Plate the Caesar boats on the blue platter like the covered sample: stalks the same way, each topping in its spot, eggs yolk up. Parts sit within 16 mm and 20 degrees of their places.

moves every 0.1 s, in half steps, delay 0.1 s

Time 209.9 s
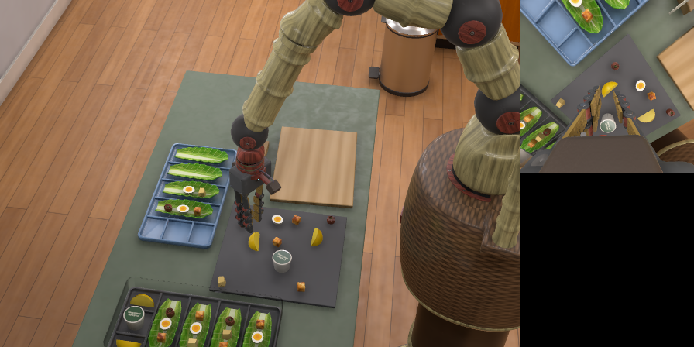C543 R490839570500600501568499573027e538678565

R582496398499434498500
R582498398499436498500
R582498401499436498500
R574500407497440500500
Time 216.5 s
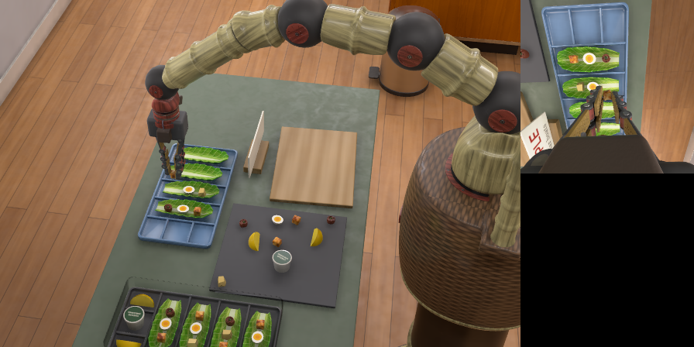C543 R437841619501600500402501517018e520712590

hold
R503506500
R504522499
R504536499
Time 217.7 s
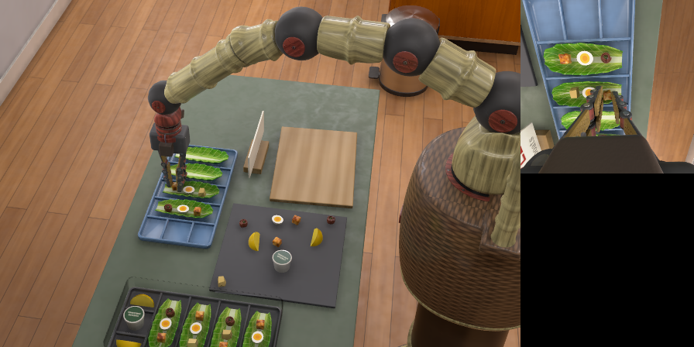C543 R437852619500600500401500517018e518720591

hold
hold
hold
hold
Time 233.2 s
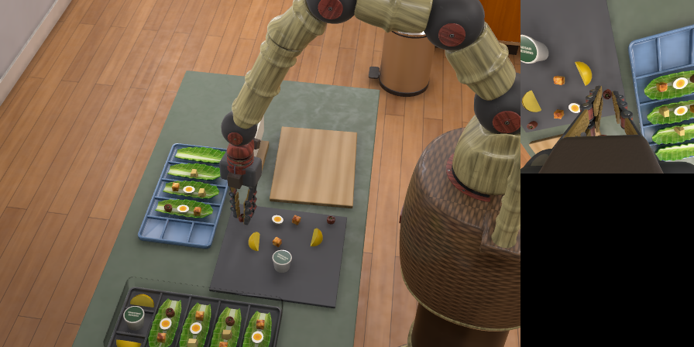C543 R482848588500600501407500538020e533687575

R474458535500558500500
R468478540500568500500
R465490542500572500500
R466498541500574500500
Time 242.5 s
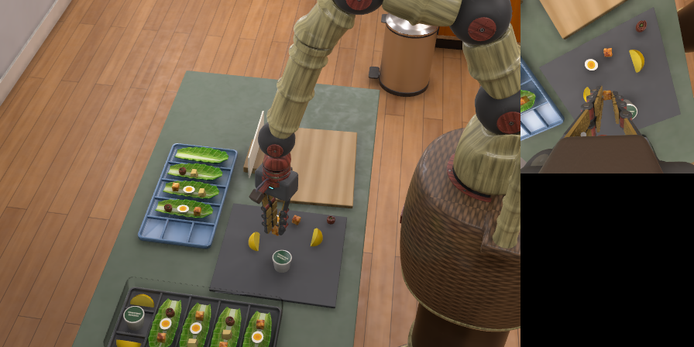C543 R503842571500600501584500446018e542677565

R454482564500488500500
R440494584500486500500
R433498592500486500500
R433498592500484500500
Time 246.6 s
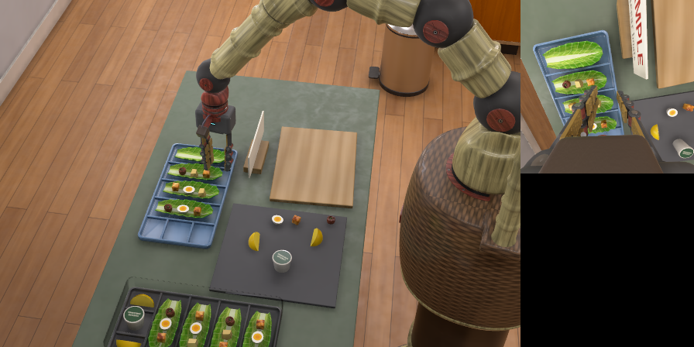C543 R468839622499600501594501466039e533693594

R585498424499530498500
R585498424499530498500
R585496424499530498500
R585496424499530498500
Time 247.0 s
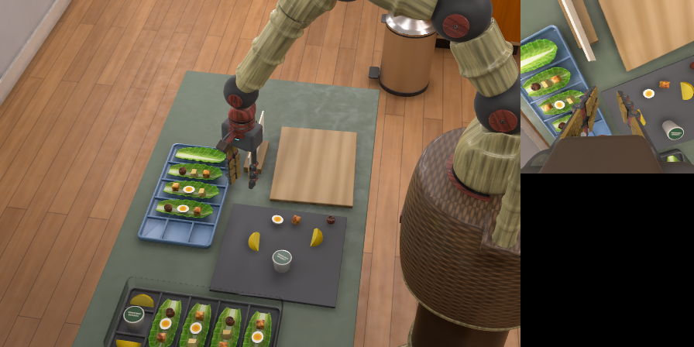C543 R485839606499600501585501447039e539683586

R584496425499530498500
R577500430499528498500
R559514449499520498500
R540528470499512498500
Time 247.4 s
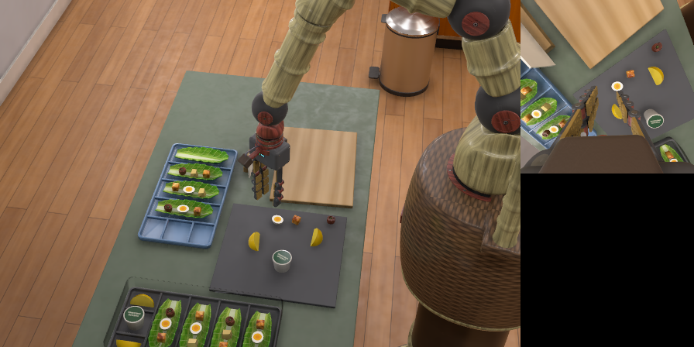C543 R501839591500600501572501431039e545676578

R518522487499506498500
hold
hold
hold
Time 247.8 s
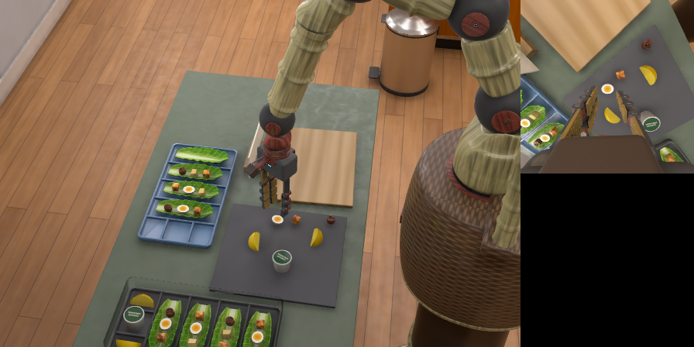C543 R504844588500600500569500428039e544678577

R503512503
R501530504
R503540503
R501536502
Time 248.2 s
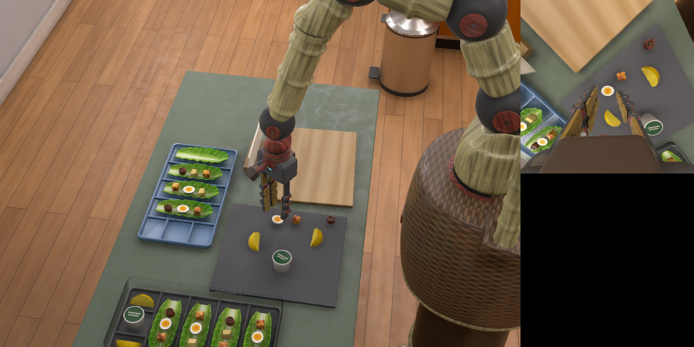C543 R504848589501600500570500428039e542681577

R504528502
R504520502
R503510500
R504504499
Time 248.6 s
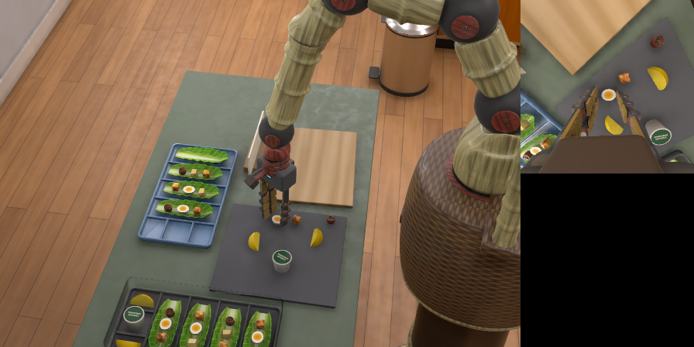C543 R504854589501600500570500428039e539686578

R503500500
hold
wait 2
R501496502500500500489
hold
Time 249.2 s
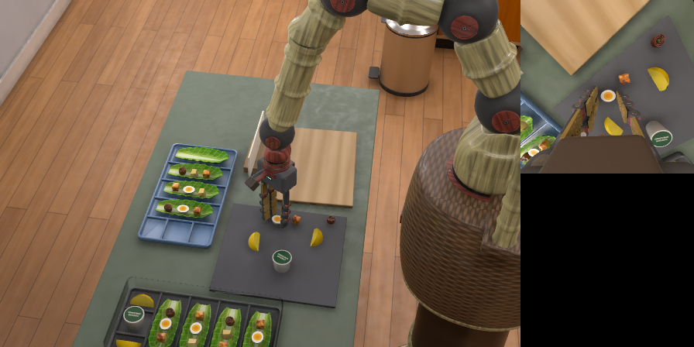C543 R504854589500600500570500428039e539687578

hold
hold
hold
hold
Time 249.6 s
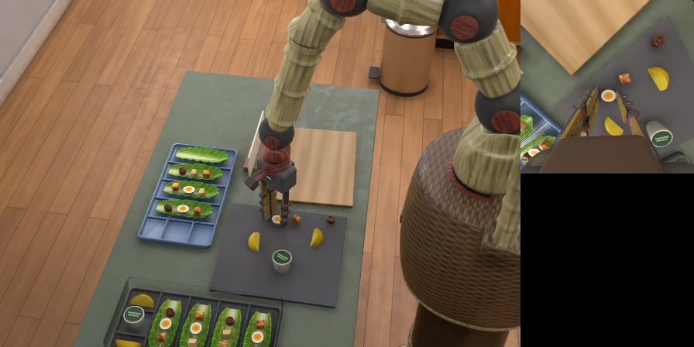C543 R504854589501600500570500428036e538687578

hold
hold
R503488500
R503470500
R498448507500498500500
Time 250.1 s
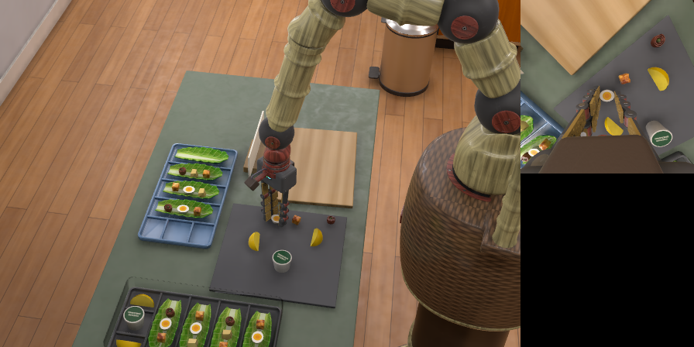C543 R504854589501600500570500428029e539686578

R488430517500494500500
R468416540498490501500
R447408565500484500500
R433410585500478500500
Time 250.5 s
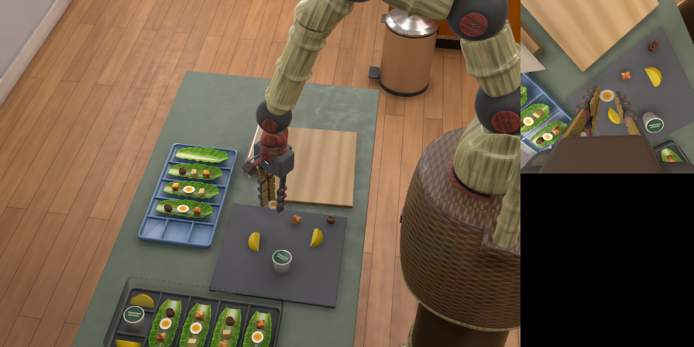C543 R501841592500600500572500431029e544677579

R425422591500474500500
R425446594500474500500
R425472594500474500500
R426490593500476500500
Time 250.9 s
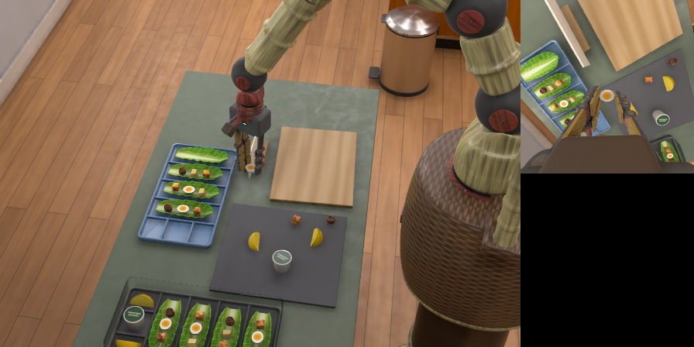C543 R486826610500600500583500444029e546674585

R426498593500476500500
R426506593501474502500
R426522593501474502500
R429546590501476502500
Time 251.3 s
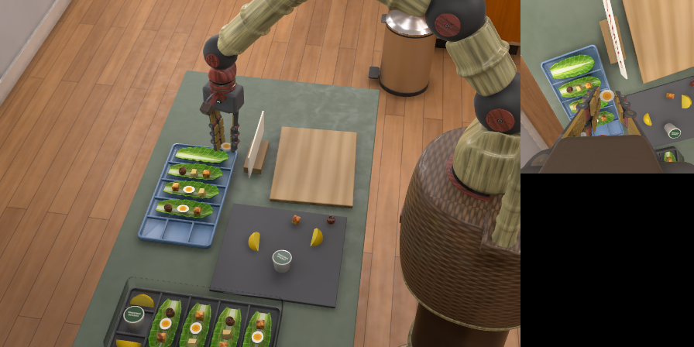C543 R470826629501600499591499460029e539684595

R431574589501476502500
R442586574503480503500
R460580552503486503500
R481560527503492503500
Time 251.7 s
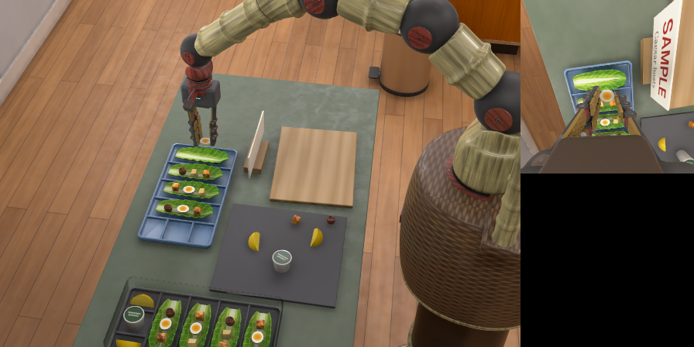C543 R456839647502600499597498475029e530708606

R495544507
R502530499
R502522496
R500514497
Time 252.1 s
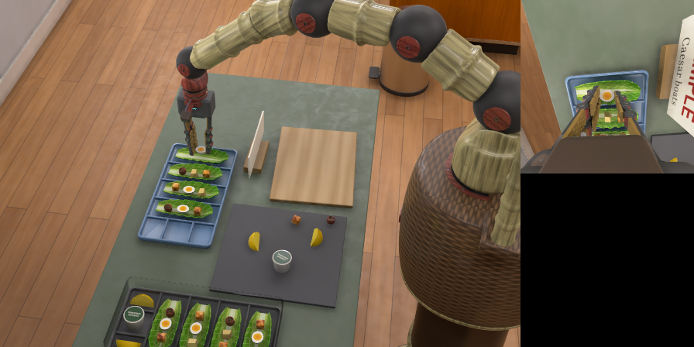C543 R453850651501600500598499479029e527719608

R502508499501500502500
R502502499
hold
hold
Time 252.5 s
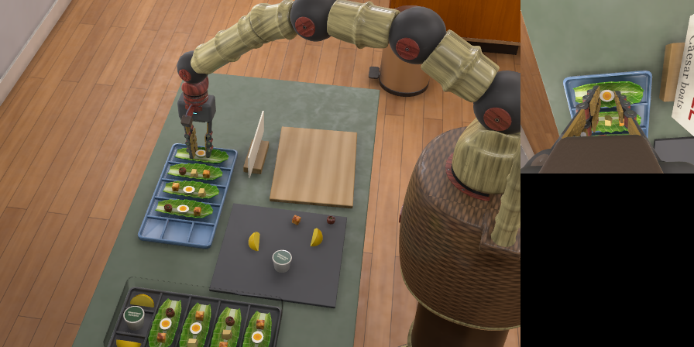C543 R453852651501600500598500479029e527720608

hold
hold
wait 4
R503496497500500500505
hold
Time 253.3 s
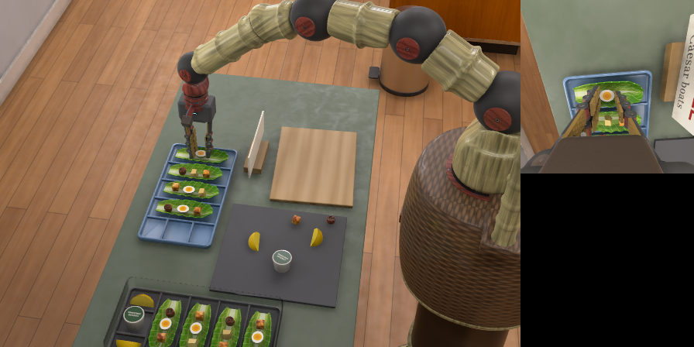C543 R453852650500600501598500479029e527720608

hold
R502496499
hold
hold
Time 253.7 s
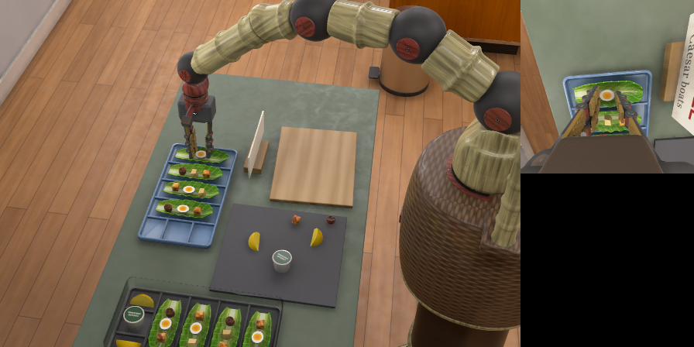C543 R453852650500600501598500479034e527720608

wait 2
R502478499500500500495
R502458499
R502434499
R507424496
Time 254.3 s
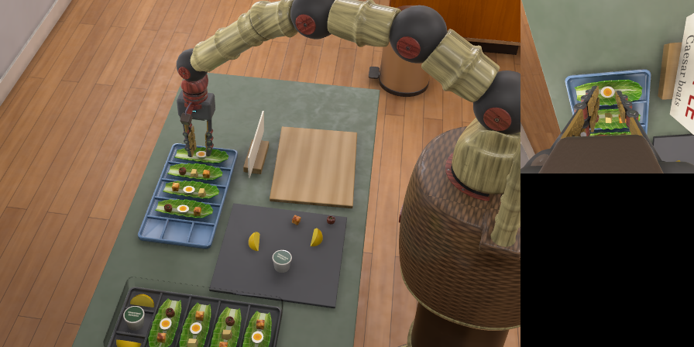C543 R452849650500600501598500479034e527717607

R515410490500504500500
R530408480500508500500
R556426461499514498500
R580452444499522498500
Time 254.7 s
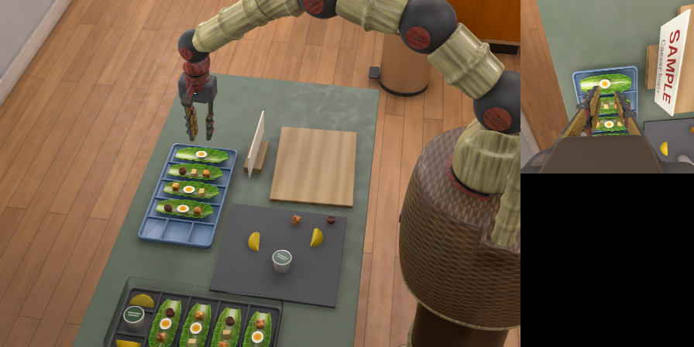C543 R455833648500600501597501476030e532702605

R596480431499526498500
R597490429499528498500
R600498430499528498500
R599498431499528498500
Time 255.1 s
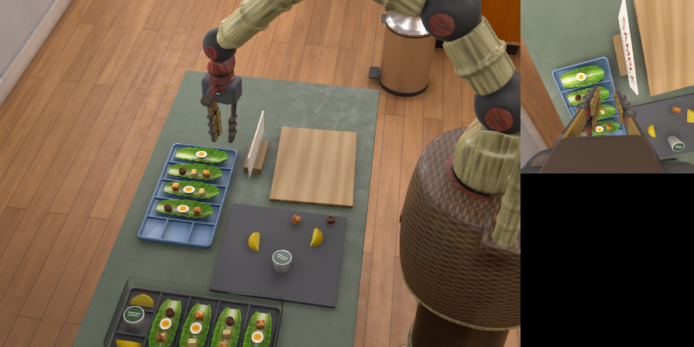C543 R473827636500600501592501460030e541685598

R600498430499528498500
R600496430499528498500
R600496430499528498500
R600496430499528498500
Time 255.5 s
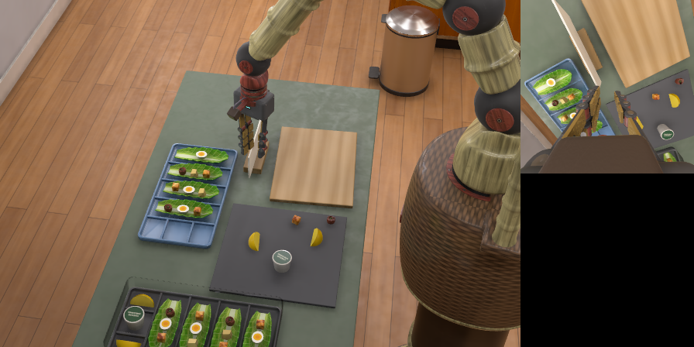C543 R493827621499600501582501443030e550673592

R600498430499528498500
R599498431499528498500
R599498431499528498500
R599504431499528498500
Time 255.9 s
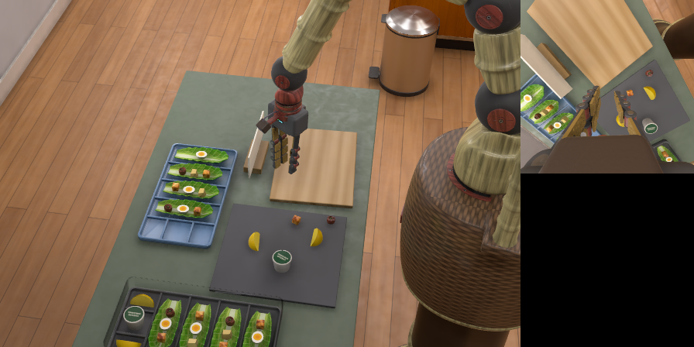C543 R513827607499600501569501428030e558665585

R598534434499528498500
R592566439499526498500
R571580454499518498500
R544568471499512498500
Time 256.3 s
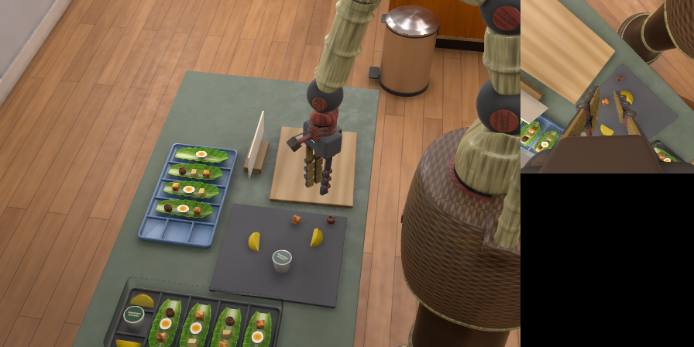C543 R532834593500600501553501415030e561665580

R523538486
R509512495
hold
hold
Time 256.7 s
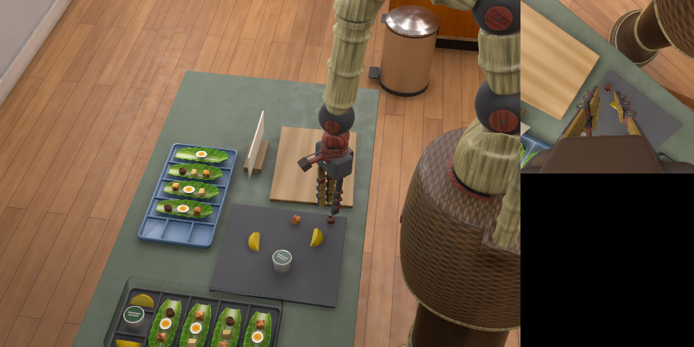C543 R537844589501600500549500413030e557672581

hold
hold
R501498504
hold
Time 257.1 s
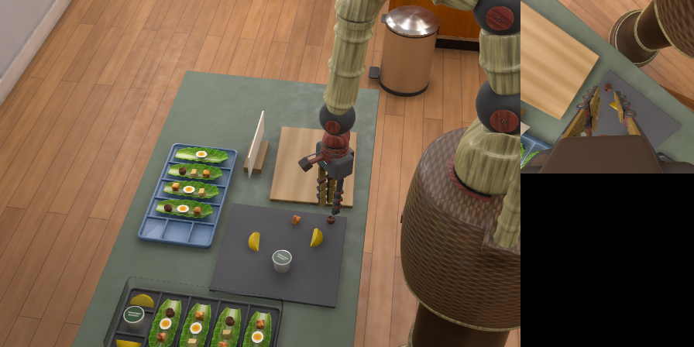C543 R538843589500600500549500413030e557672581

hold
hold
R503512500500506500500
R504528499500512500500
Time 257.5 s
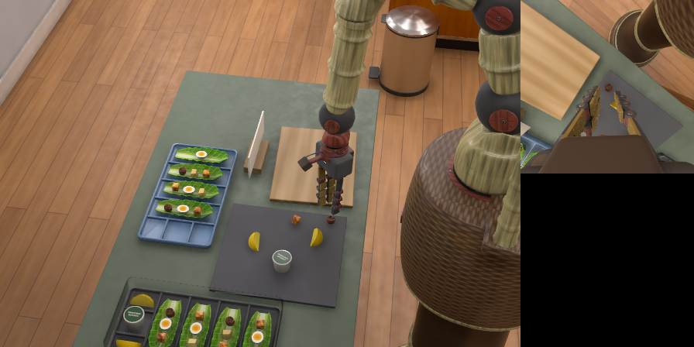C543 R538844589500600500549500413030e557672581

R506538501500510500500
R504536502
R501528502
R503520500
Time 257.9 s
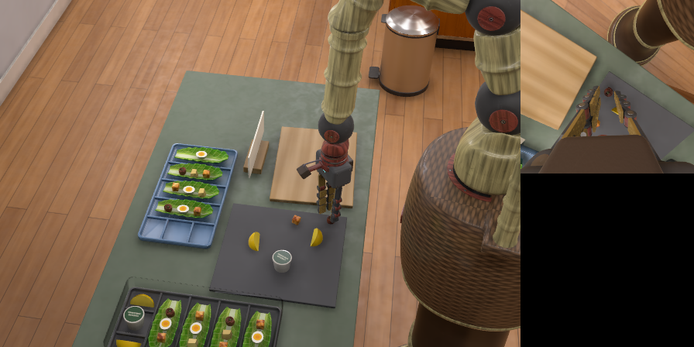C543 R538852589501600500544500410030e553679583

R503510500
R503506500
hold
hold
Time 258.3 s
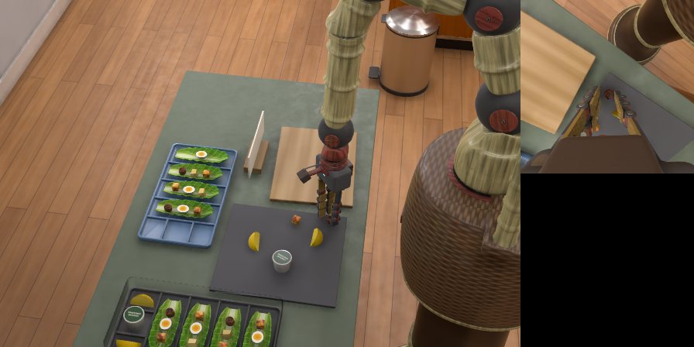C543 R538854589501600500544500410030e551682583

hold
R503496500501500502491
Re487500506
Re484500508
Re478502511
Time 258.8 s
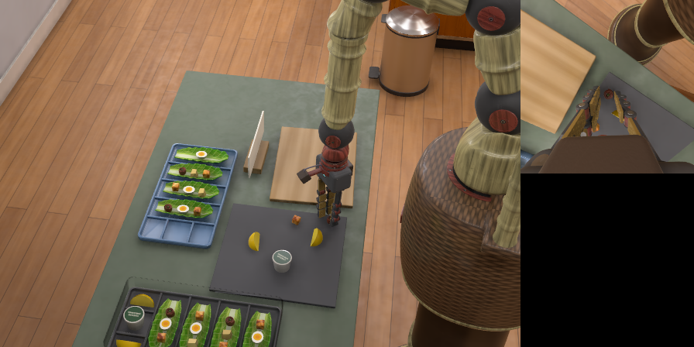C543 R538854589500600501544500410030e553682583

Re478502511
Re478502511
Re478502511
Re478502511
R504498502500500500500
Re478502511
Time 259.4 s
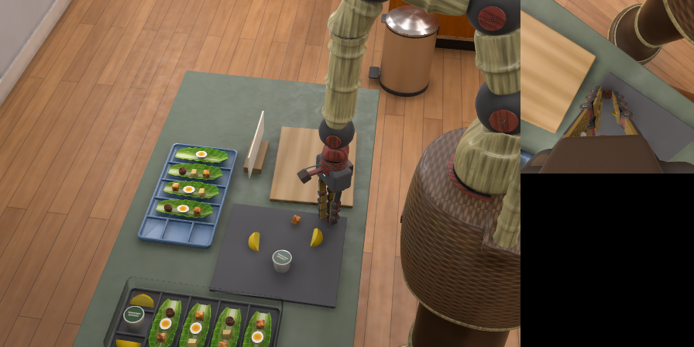C543 R538854589500600501544501410021e553682583

R503498500
hold
hold
hold
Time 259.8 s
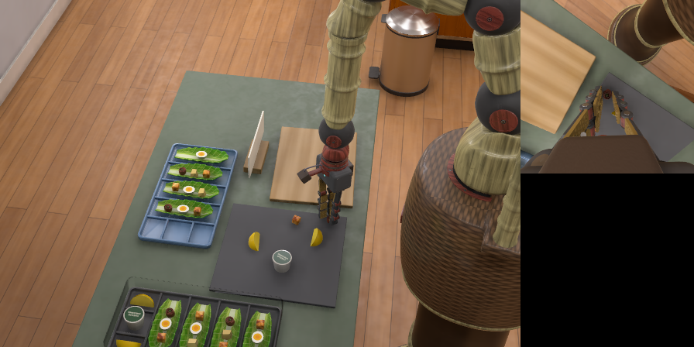C543 R538854589500600500544500410021e552682583

R503480500
R500458503
R489436512500496500500
R475426523500490500500
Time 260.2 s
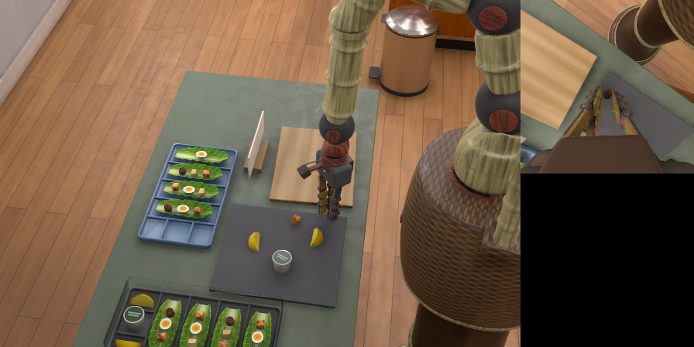C543 R537849589500600501544501410021e553678582

R446414542500482500500
R422408562499474498500
R405414576499468498500
R402432579499466498500
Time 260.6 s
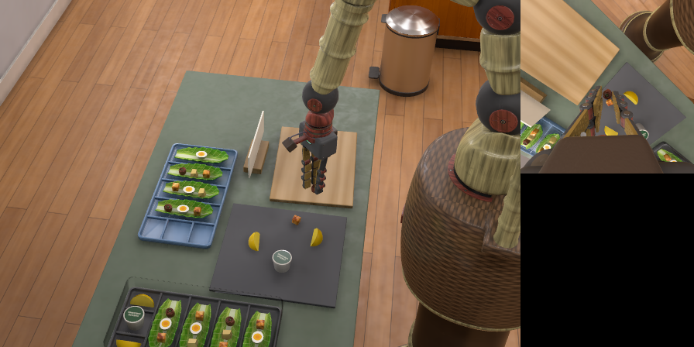C543 R525832599500600501556501417021e559666582

R402460579500466500500
R402482579500466500500
R405496576500466500500
R403498578501466502500
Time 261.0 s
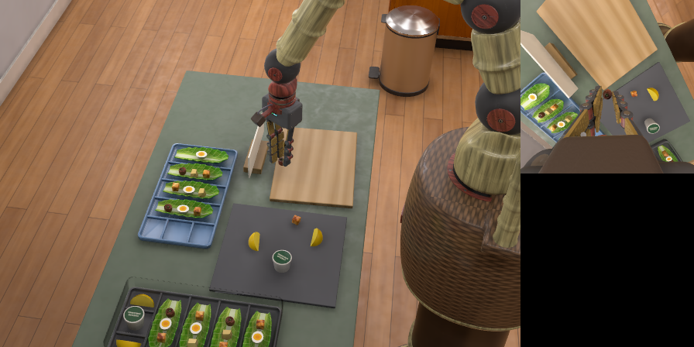C543 R505825615501600500575499433021e556667588

R405498576501466502500
R405496576501466502500
R405496576500466503500
R403500578500466503500
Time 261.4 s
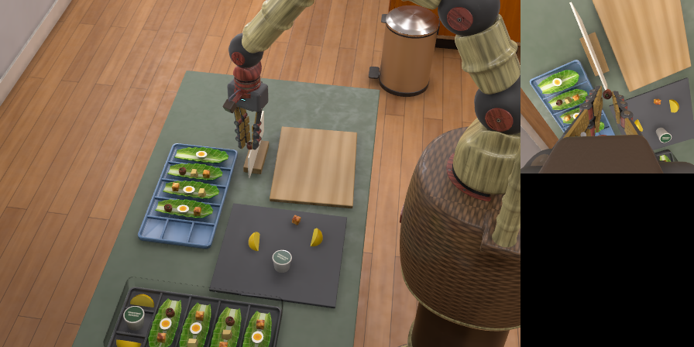C543 R485825631501600500588499453021e547677595

R406514575501468502500
R413532570503470503500
R436560551503476503500
R460580533501486502500
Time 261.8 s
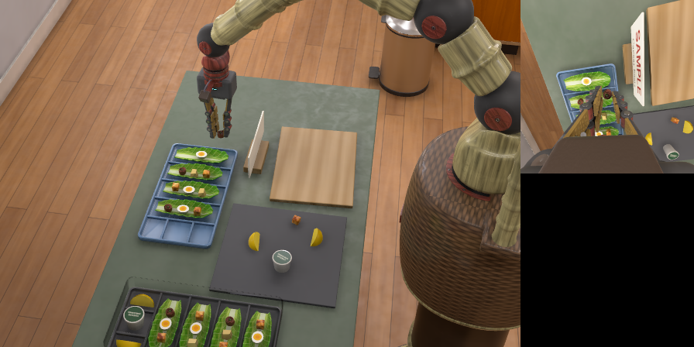C543 R466830646501600500597499474021e537692603

R485584513501494502500
R498570504
R506552498
R505538496
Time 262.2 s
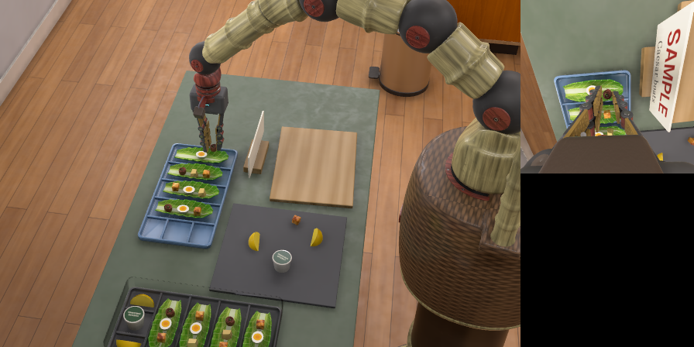C543 R462846649501600500598499479021e532708607

R503526497
R502520499
R502510499
R502502499
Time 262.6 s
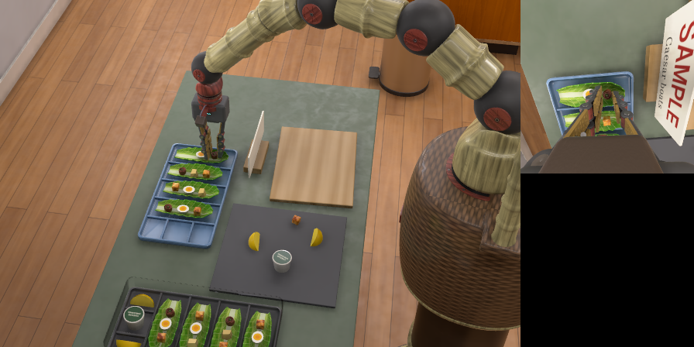C543 R462852649501600500598499478021e530713608

hold
R504498499
hold
hold
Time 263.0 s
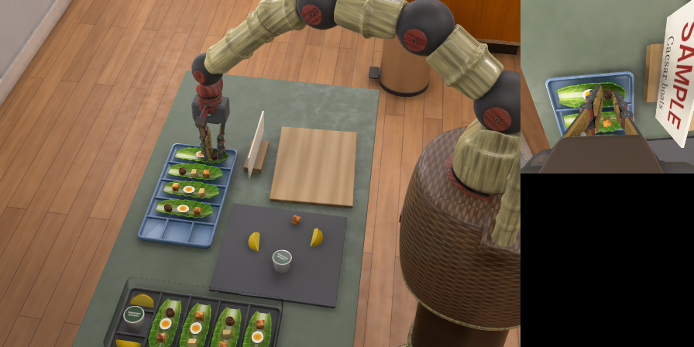C543 R462852649501600500598499478021e530713608

hold
hold
R502494499
R502494496
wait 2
